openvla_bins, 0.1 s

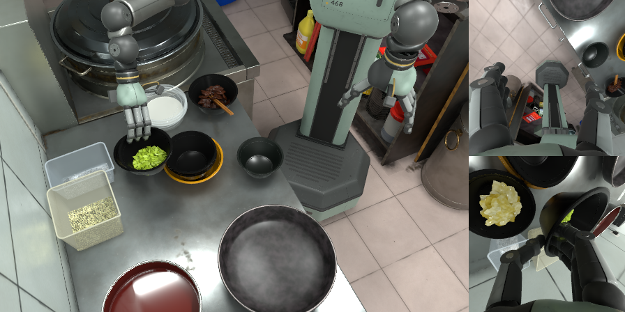R -275 -59 1122, 6 95 32, 55 24 -80, 0, tips 0 -10 144, 23 10 147, 0 6 146, -23 9 147. L 319 -101 902, 0 58 82, -93 -30 21, 126, tips 0 76 145, 23 -74 147, 0 -74 147, -23 -74 147. Camera 1067, 0 -58 -82

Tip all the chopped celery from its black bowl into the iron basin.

136 138 121 128 124 123 0 128 128 128 128 128 128 128 128 128 128 128 128 128 128 128 128 128 128 255 128 128 128 128 128 128 128 128 128 128 128 128
